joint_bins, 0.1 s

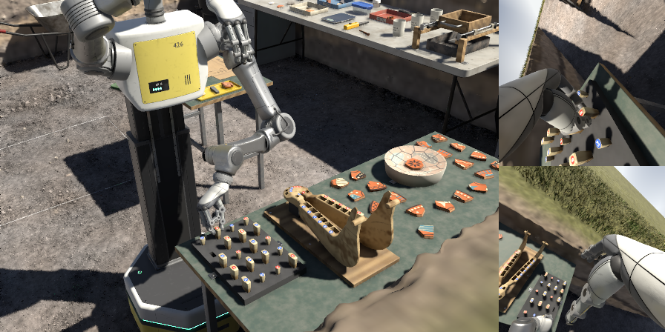R joints 117 38 -62 89 -96 101 -105, 529 55 604, 0 0 -100, 100 0 0, 104, tips 9 -10 133, 25 112 135, 7 113 135, -11 113 131. L joints 24 22 -60 112 18 -60 -18, 509 -41 34, 42 4 -90, -9 100 0, 3, tips 16 -36 134, 17 -64 135, 6 -47 79, -11 -44 71. Torso joints 811. Base. Camera 1727 -537 1055, -76 39 -52, 48 88 -5

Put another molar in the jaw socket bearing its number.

128 128 128 128 128 128 128 255 128 128 128 128 128 128 128 128 128 128 128 128 128 128 128 128 128 127 128 0 128 126 127 128 130 127 128 128 128 128 128 128 128 128 128 128
